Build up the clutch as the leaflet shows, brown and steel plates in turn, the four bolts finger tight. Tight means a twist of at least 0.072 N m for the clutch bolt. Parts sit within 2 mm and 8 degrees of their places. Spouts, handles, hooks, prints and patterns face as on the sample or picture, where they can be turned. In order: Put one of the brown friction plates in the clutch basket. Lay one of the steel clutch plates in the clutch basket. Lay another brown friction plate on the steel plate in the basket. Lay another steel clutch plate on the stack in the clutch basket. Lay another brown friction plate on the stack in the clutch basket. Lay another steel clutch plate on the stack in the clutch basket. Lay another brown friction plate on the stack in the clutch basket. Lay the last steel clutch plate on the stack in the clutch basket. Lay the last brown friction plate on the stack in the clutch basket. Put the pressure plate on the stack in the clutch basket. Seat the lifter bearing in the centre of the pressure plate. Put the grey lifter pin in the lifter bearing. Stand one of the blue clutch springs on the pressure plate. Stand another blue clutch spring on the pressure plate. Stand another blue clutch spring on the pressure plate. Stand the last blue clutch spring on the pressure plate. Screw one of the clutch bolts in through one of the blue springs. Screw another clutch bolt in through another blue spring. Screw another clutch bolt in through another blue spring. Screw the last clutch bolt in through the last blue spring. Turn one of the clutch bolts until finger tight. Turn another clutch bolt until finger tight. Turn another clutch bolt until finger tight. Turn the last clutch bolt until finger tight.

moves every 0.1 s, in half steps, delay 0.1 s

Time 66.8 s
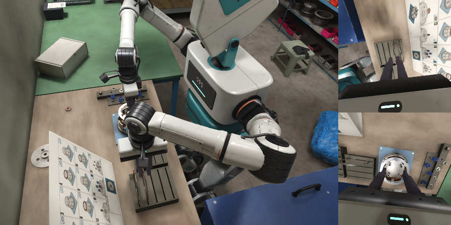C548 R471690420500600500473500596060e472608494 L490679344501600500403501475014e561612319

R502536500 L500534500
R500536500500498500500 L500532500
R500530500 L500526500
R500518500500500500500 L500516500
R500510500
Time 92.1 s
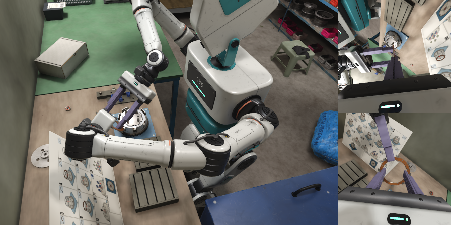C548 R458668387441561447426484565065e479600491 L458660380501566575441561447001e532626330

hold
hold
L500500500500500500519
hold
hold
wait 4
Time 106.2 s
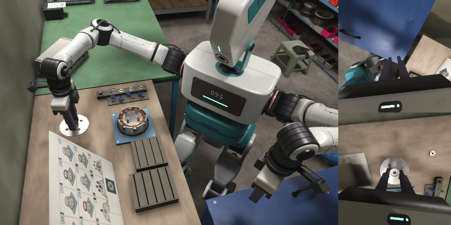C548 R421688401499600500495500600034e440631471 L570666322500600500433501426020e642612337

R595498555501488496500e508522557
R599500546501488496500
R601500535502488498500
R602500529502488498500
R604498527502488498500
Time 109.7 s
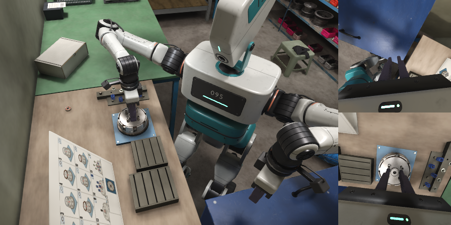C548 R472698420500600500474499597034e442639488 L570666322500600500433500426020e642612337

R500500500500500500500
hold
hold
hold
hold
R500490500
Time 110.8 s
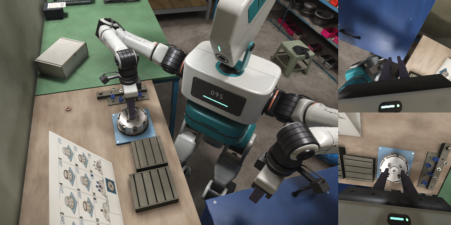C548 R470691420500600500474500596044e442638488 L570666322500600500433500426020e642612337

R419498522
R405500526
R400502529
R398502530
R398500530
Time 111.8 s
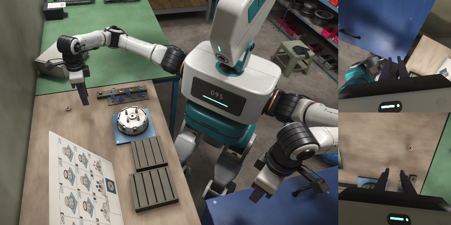C548 R418690436501600500474501597040e446653499 L570666322500600500433500426020e643612337

R401516525
R407532524
R432550518
R461556509
R482542503
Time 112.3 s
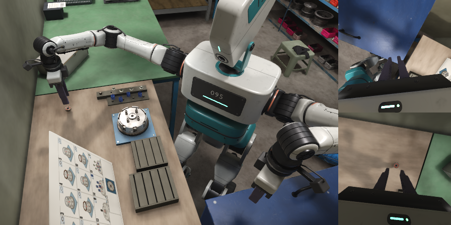C548 R396699442501600500474500597040e444650496 L570666322500600500433500426020e643612337

R494522501
R498508498
R500502498
hold
hold
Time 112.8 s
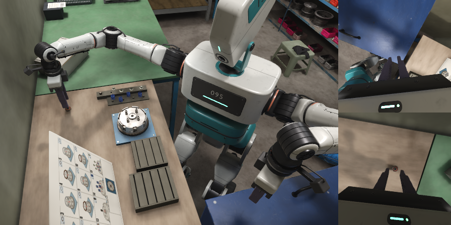C548 R394703442500600500474500597040e444652496 L570666322500600500433500426020e642612337

hold
R500506500
R500514500
R498528502
R498538502
R498538502
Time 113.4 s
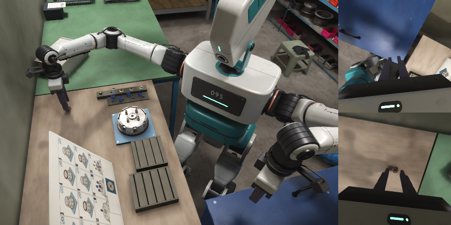C548 R394708442500600500474500597040e444652497 L570666322500600500433500426020e642612337

R500532500
R500518500
R500508500
hold
R500500500
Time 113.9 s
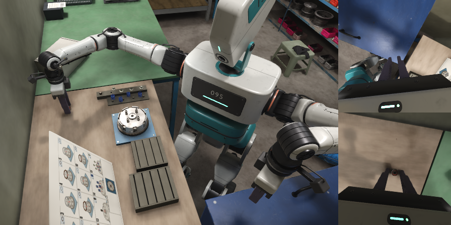C548 R394714442500600500474500597040e445653498 L570666322500600500433500426020e642612337

hold
hold
R500498500500500500460
hold
R500500500
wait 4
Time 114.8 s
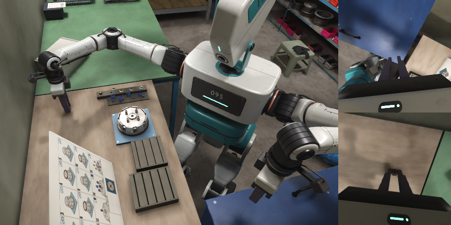C548 R394714442500600500474500597025e445653498 L570666322500600500433500426020e642612337

hold
R500490500
R500474500
R500444500
R502420500
R517410495
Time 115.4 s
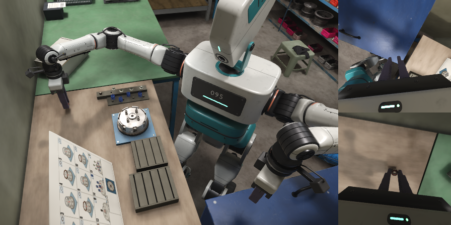C548 R394705443500600500474500596025e445653497 L570666322500600500433500426020e642612337

R539416489
R566442481
R587472475
R599490473
R602498470
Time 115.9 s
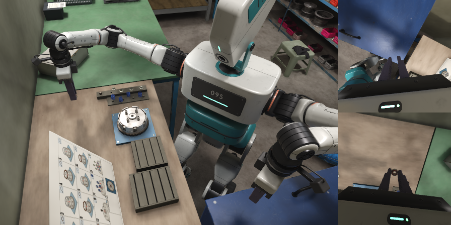C548 R410689438498600500474500597025e445651497 L570666322500600500433500426020e642612337

R602502470
R602502470
R602502470
R604502470
R604502468
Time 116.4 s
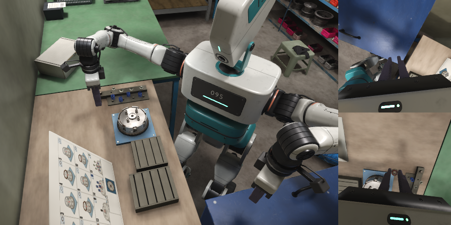C548 R438688430498600500474499597025e445652498 L570666322500600500433500426020e642612337

R604502468e492474477
R604500468e489462471
R598500471
R581508476
R560514484
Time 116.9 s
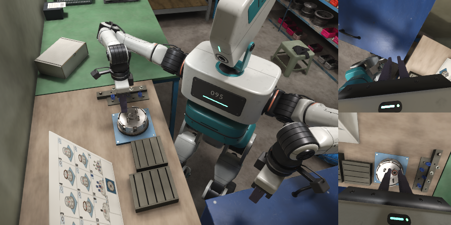C548 R465688422498600500474499596025e442643490 L570666322500600500433500426020e642612337

R533518490
R513518496
R504512497
R500506498
hold
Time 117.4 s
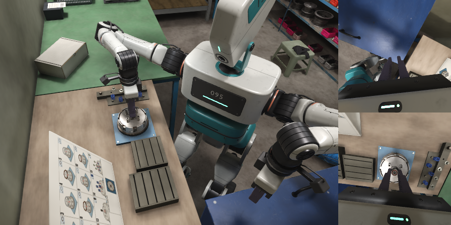C548 R472692420500600500474500597025e441641487 L570666322500600500433500426020e642612337

hold
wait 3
R500502502509500503500
R500504502515500504500
R500508500513500504500
R500510502509500503500
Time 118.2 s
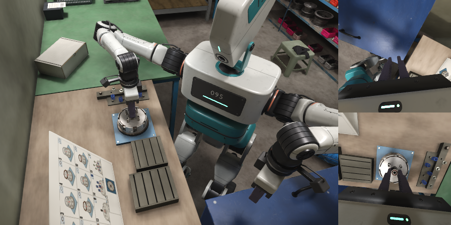C548 R471693420498600506474494596025e441638483 L570666322500600500433500426020e642612337

R500508502
R500506500
R499502496
R501502494
R501502494
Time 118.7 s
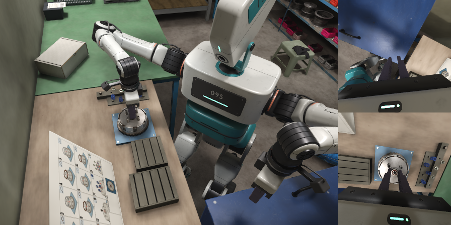C548 R471695420497599510474490596025e440637480 L570666322500600500433500426020e642612337

R503502493
R501504494493500497500
R501506496487500496500
R502508498485500496500
R502508498487500496500
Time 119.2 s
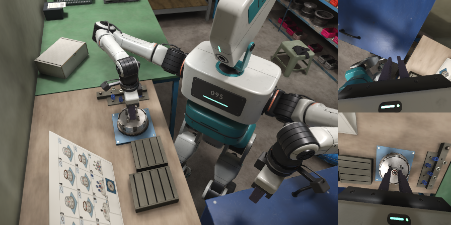C548 R472695419498600506474494596025e440638482 L570666322500600500433500426020e642612337

R502508498491500497500
hold
hold
hold
R500502498
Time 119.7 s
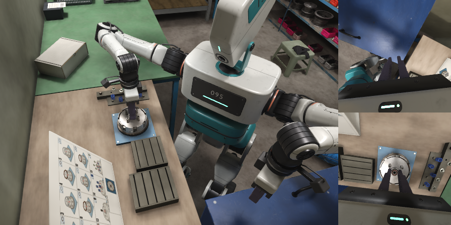C548 R472695419499600500474500596025e441642486 L570666322500600500433500426020e642612337

R500500500500500498500
R500500502
R499500504500500500510
R499500504500500500507
hold
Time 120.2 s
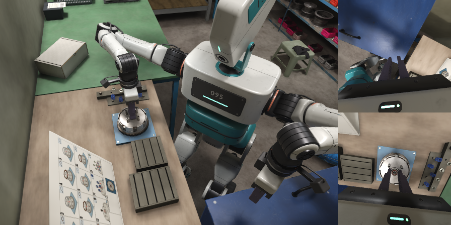C548 R472695420500600500474500596025e441642487 L570666322500600500433500426020e642612337

hold
R500498500
R500494500
R500490500
R500490498
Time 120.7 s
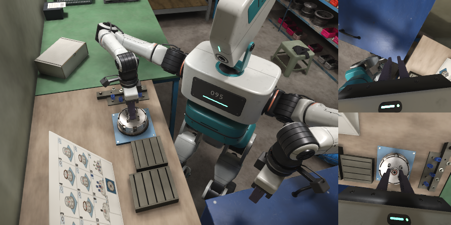C548 R471694420500600500474500596032e441642487 L570666322500600500433500426020e642612337

R500490498
hold
hold
R500500500500500500476
hold
hold
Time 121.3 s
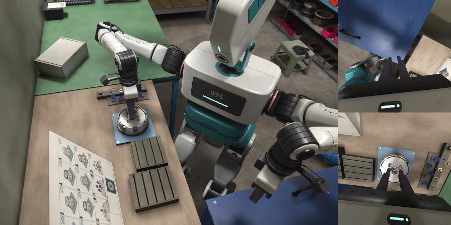C548 R471693420500600500474500596032e441641487 L570666322500600500433500426020e642612337

hold
hold
hold
hold
R500504500
R500508500
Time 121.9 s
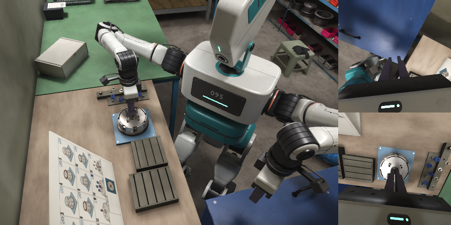C548 R471693420500600500474500596005e441641487 L570666322500600500433500426020e642612337

R500510500
R500512500
R500512502
R500518502
R500522502
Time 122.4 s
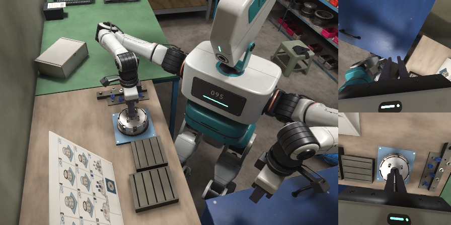C548 R471694420500600500474500597005e441642487 L571666322500600500433500426020e642612337

R500528502
R500530502
hold
R500532502
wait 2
R500520502
R500508502
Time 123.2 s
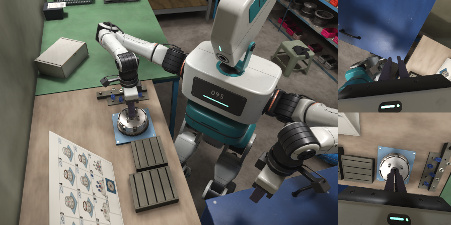C548 R471694420500600500474500597005e441642487 L571666322500600500433500426020e642612337

R495490507
R487472517500500500523
R467470534
R450484551
R457498546
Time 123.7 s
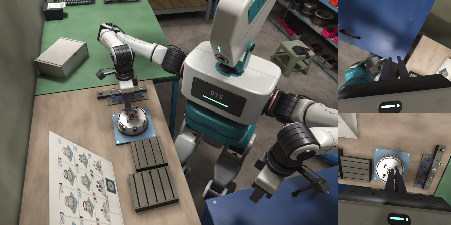C548 R466690425500600500474500597005e442645491 L570666322500600500433500426020e642612337

R473500529
R481500520
R481500520
R479502520
R481502520
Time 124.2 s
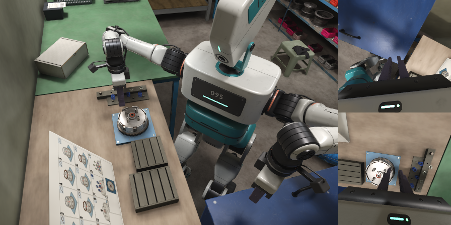C548 R459690433500600500474500597028e446653500 L570666322500600500433500426020e642612337

R483500519
R477500522e517504526 Le502500500
R467500532e527500538 Le502500500
R459502544e532498545
R457500546e534500543 Le500496500
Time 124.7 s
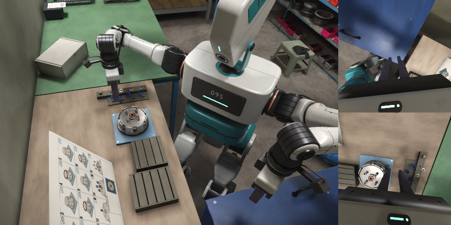C548 R452690441500600500474500597028e450656507 L570666322500600500433500426020e643612337

R446500554e536500545
R434502566e543498547
R429510573e549488548 Le500500502
R431522573e552476544
R445538556e547466537
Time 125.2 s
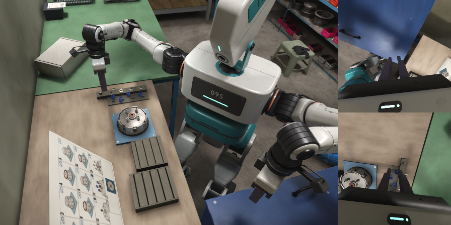C548 R435691458501600500474501597028e462654519 L570666322500600500433500426020e643612338

R464550537e539466528
R481542520e525474516
R493524505e514480508
R498510498
hold
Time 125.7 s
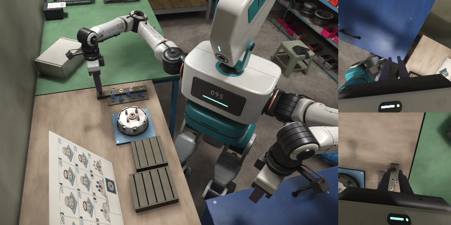C548 R428701465500600500474500597028e470647525 L570666322500600500433500426020e642612338

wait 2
R502502500
hold
R500500500
hold
R500500500
R500504500
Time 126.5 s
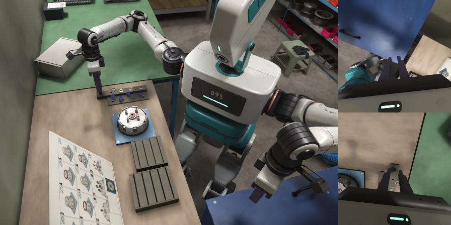C548 R428701465500600500474500597028e471646525 L570666322500600500433500426020e642612338

R500510500
R500524500
R502534500
R502532500
R500524500
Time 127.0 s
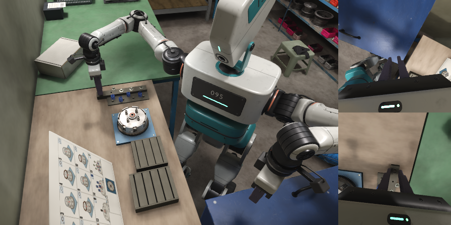C548 R428706465500600500474500597028e471646526 L570666322500600500433500426020e642612338

R500512500
R500504500
hold
hold
R500500500500500500472
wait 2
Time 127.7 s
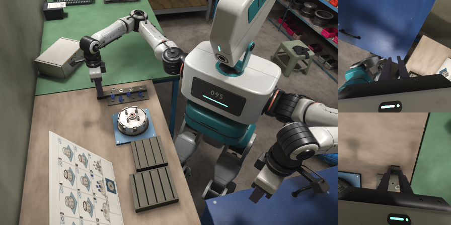C548 R428709465500600500474500597028e472646526 L570666322500600500433500426020e642612338

hold
hold
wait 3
R500490500
R500474500
R500446500
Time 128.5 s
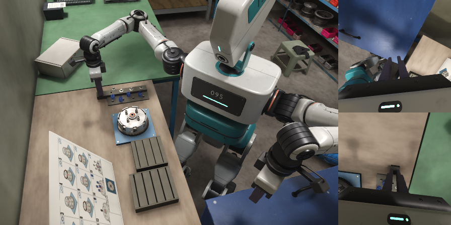C548 R428708465500600500474500597012e472646526 L570666322500600500433500426020e642612338

R503420495
R519416480e488474488
R536428463e492454487
R555454444e491448483
R569480429e479464475
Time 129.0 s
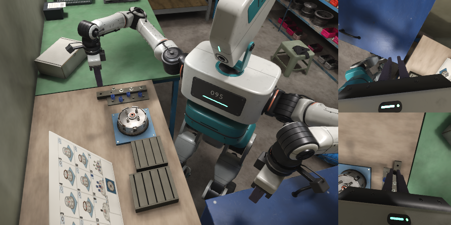C548 R432689461500600500474500597012e469640524 L570666322500600500433500426020e642612338

R574494422e469480471
R574500422e456492459
R571502427e449502454
R565502430e441514443
R557500440e447512442
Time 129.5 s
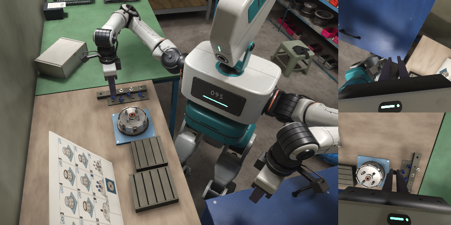C548 R452686441499600501474499596012e459635513 L570666322500600500433500426020e642612338

R546500451e470486456
R540500459e499442472
R538500459e516416473
R541500454e514420463
R546500449e510430452
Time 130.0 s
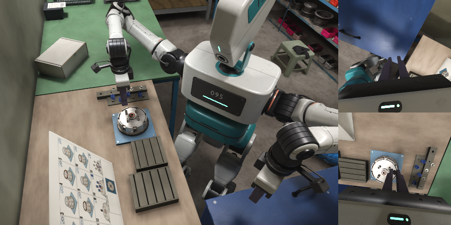C548 R464686428500600501474499596012e454625501 L570666322500600500433500426020e642612338

R534502462e506454462
R515506481e502484486
R503510495e498500498
R500514500
R500512498
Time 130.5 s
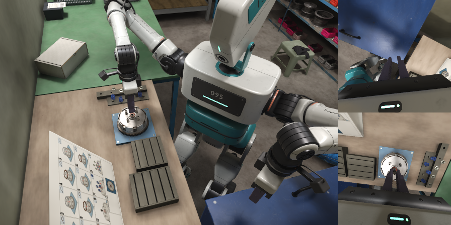C548 R471687420500600500474500596012e455614493 L570666322500600500433500426020e642612338

R500508500
hold
hold
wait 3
R500502498
R500504498
